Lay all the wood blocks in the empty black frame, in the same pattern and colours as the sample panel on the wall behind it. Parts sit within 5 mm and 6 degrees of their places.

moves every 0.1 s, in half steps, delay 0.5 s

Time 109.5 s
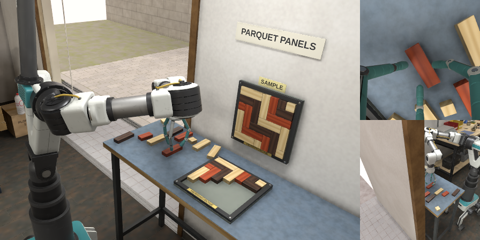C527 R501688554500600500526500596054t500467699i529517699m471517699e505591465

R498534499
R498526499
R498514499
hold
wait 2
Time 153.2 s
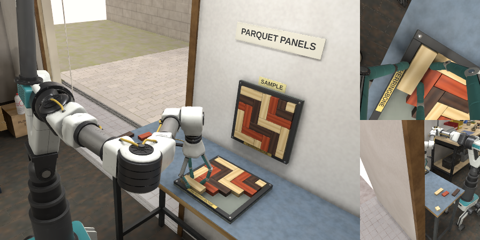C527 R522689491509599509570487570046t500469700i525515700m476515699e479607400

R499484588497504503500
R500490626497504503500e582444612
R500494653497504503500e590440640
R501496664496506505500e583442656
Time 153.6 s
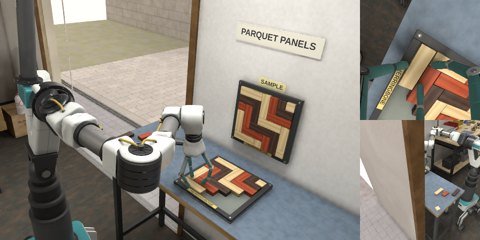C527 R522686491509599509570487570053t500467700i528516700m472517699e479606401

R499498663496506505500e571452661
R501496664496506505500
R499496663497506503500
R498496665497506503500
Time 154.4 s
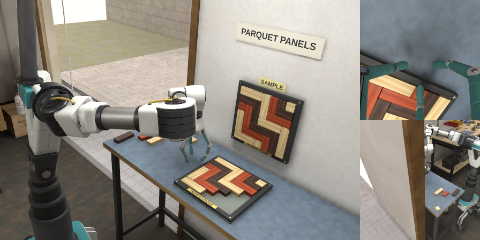C527 R523684533505600504575494566053t500467700i529517700m471517699e502590446

R499514602499504504500
R499516571
R499510537500502500500
hold
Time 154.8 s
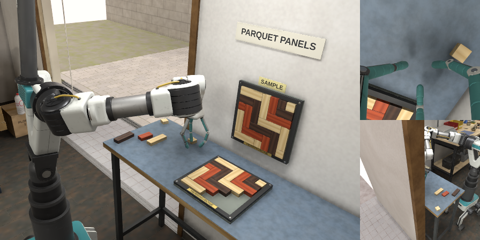C527 R523684561502600501577497564053t500467700i529517700m471517699e504590475

hold
hold
hold
hold
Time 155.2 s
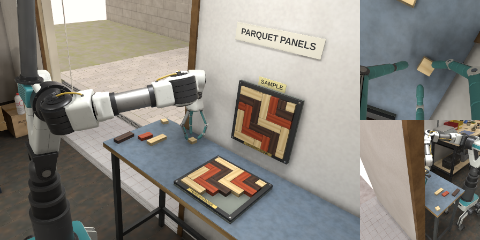C527 R523687577500600500578500562053t500467700i529517700m471517699e503592489

R497514501t500501500i499499500
R497528501t500505499i494496499m506496499
R497534501t500502500i499499500m501499500
R497528501
hold
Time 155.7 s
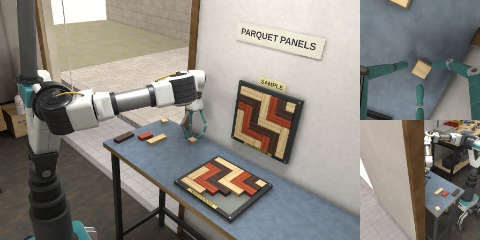C527 R523687579500600500579500562053t500467700i529517700m471517699e503593491

hold
hold
hold
hold
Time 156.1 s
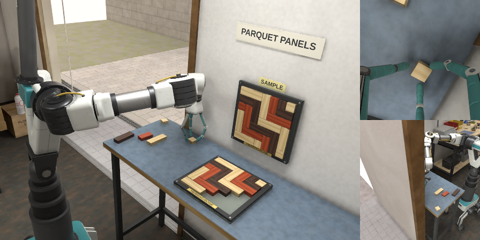C527 R523692579500600500579500562048t500469699i526515700m474515699e503596491

Rt500503500i497499500m502499500
Rt500509500i492496500m507496500
Rt500512500i489494500m510494500
Rt500506500i491494500m510494500
Rt500505500i500501500m499501500
R498498499498502499500t500503499i494498498m506498498
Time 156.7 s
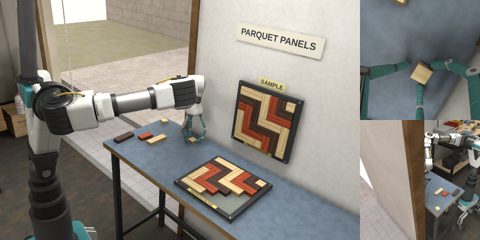C527 R523693579500600500579500562049t500470700i527515700m473515699e503596492

R498496499t500505498i491497497m508497497
R498474499t500503498i491495497
R497452497500500500500e497476495
R498438480i492496498
R502442454500498500500i492497498
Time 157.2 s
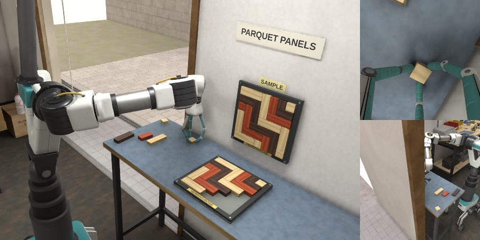C527 R523693579500600500579500562034t500480700i522512701m477512700e503596492

R508460408500496500500
R514478370e513488372
R516490344500496500500e508492349
R517496333500494500500e499498344
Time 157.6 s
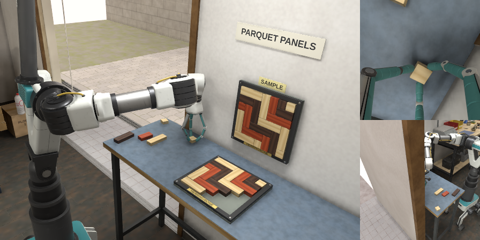C527 R523689578500600500579500561032t500481699i521511700m478511699e503593490

R515498333e489508341
R515498333497494501500e481516347
R515498333497494501500e472518351
R515498333e462524354
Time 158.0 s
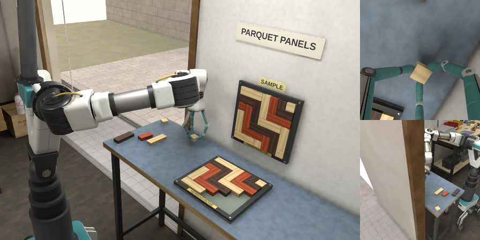C527 R525683563500600500578500563032t500481699i521511700m478511699e504589471

R515498333498496499500e453532355
R515498333500496500500e445538361
R516498331498494499500e437544367
R516498335497494501500i491498498m508498498e432546378
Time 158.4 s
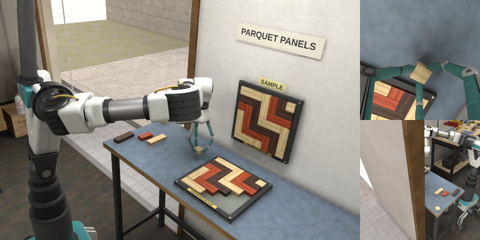C527 R529683534500600501576499565032t500481699i521511700m478511699e502591444

R515498345498494499500e433548395
R512502361e436544411
R508508394498496499500
R504512428
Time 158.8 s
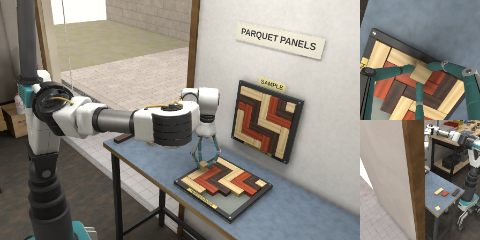C527 R532683506500600501574499567032t500481699i521511700m478511699e492597420

R501510463
hold
hold
hold
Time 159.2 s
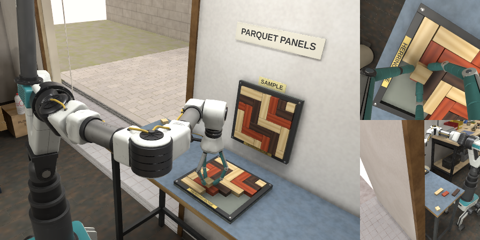C527 R535683480500600501572499569032t500481698i521512700m478512699e481604403

hold
R497502503500498500500
R496506505t500502500m509498498
R497512503
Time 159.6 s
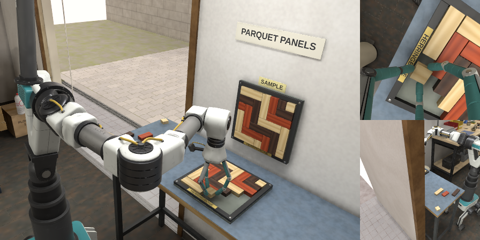C527 R536685473500600500571500570032t500481698i521512700m478512699e479606401

R497516503
R496518501
R497514501
R497508501
hold
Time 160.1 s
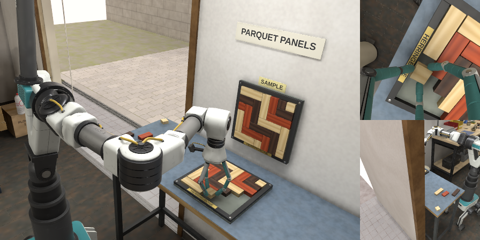C527 R536686474500600500571500571033t500481699i521512700m478512699e479606401

hold
hold
R496498499t500501500i494498499m507499499
Ri498499500m502500500
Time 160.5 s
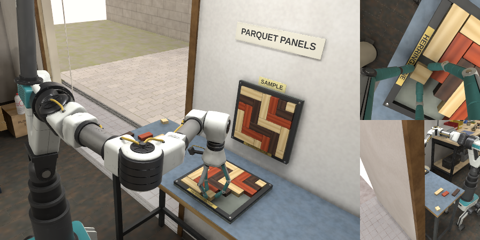C527 R535689474500600500571500571033t500481699i521512700m478512699e479606401

R496500499t500499500i501500500m499500500
R496500499502500501500i501501500m499500500
R494500492511500512500t500498500i501501500m498501500
R492498485522502522500t500497500i502501500
R487494488528502526500t500492500i504503500m496503500
R483492495524500522500t500491500
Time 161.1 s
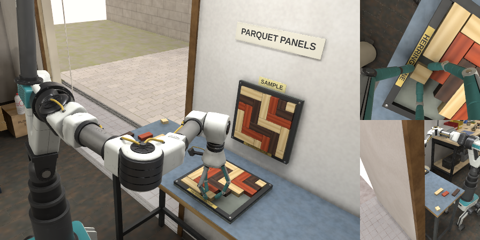C527 R535690474500600500571500571033t500481699i522512700m478512700e479606401

R481492507516500516500i502502499m499501499
R481494513
R483496514m501500500
R486494510500500500500
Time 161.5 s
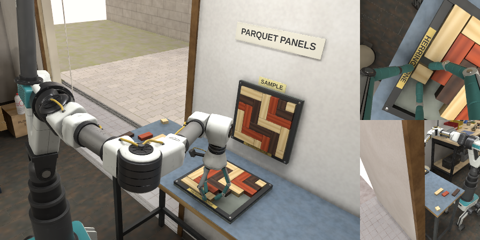C527 R534690473493599507571500570039t500478699i524513700m475513700e477607399

R490482505495500496500
R492470506492500493500
R485466520494498492500
R475472540495494494500
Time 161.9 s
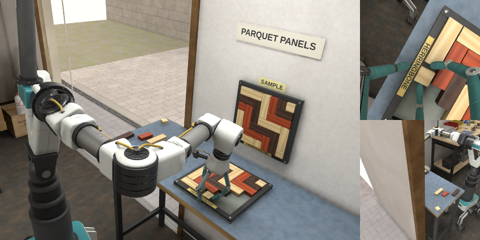C527 R531689474484597516571500570048t500470699i526515699m473515699e477608398

R455482576497490495500
R437490608497488495500e540472540
R422496628497486495500e550466556
R417496635498486493500e554462567
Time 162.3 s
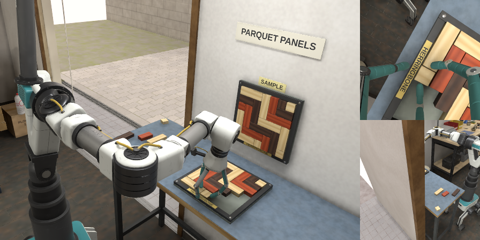C527 R530687475486598514571500570048t500470699i526515699m473515700e477607398

R415498637497486495500e557460579
R415498637499486496500e559458592
R415496637499484496500e559456605
R417498637499484496500
